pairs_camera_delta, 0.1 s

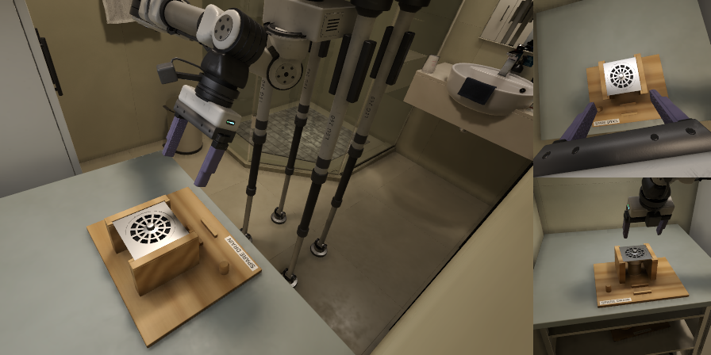R -141 -24 521, -45 85 28, -68 -52 51, 93. Camera 1358, 13 -77 -63

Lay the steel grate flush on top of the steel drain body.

position x=+10 y=-12 z=+0 rotation rx=+0.4 ry=+0.1 rz=+0.0 grip=+17
